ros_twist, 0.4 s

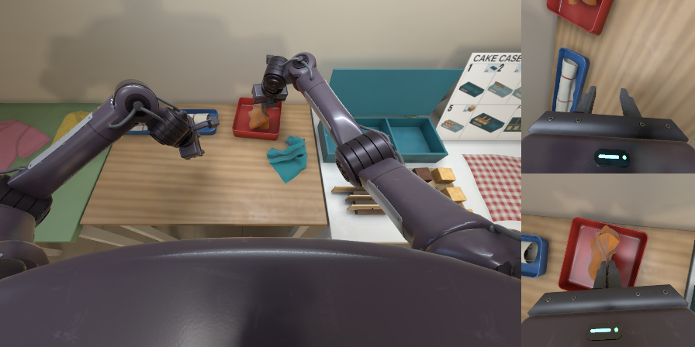R 709 -15 97, 37 15 -92, 21 -97 -7, 3. L 508 201 126, 44 0 -90, -87 -26 -42, 44. Base. Head 0 62. Camera 122 1 656, 47 0 -89, 0 -100 0

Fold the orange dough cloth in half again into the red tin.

right_twist: {linear: {x: -0.001, y: 0.080, z: 0.135}, angular: {x: 0.19, y: -0.03, z: -0.23}}
right_gripper: {position: 0.000}
left_twist: {linear: {x: 0.000, y: 0.000, z: 0.000}, angular: {x: 0.00, y: 0.00, z: 0.00}}
left_gripper: {position: 0.044}
cmd_vel: {linear: {x: 0.000, y: 0.000}, angular: {z: 0.000}}
head: {pan: 0.00, tilt: 0.00}
